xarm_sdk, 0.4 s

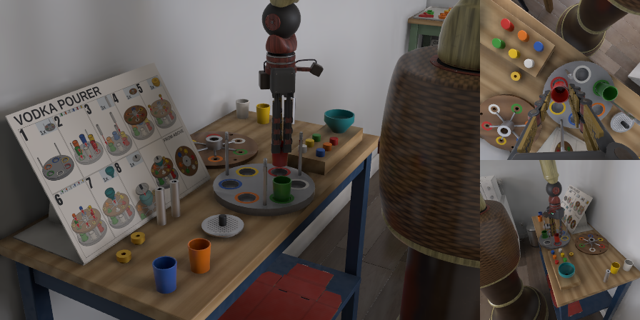R 441 -50 921, -1 1 -100, -47 88 1, 40. Camera 37 1176 1448, 35 -84 -41, -93 -38 -1
arm.set_servo_cartesian([440.7, -50.0, 920.6, 179.4, -0.4, -152.2])
arm.set_gripper_position(255)

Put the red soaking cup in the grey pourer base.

arm.set_servo_cartesian([440.4, -50.2, 910.8, 179.7, -0.2, -152.1])
arm.set_gripper_position(238)
